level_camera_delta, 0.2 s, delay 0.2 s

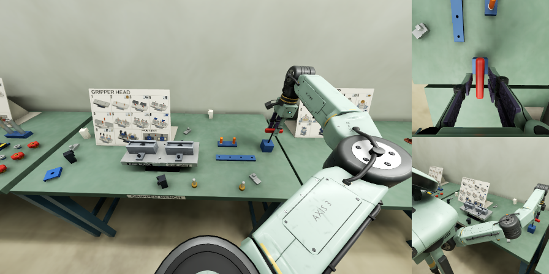R 329 404 520, -4 100 0, 2 0 100, 32. Base. Head 1 41. Camera 539, 0 65 76, 100 0 0

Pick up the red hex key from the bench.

R500500500500500500468 B500500500
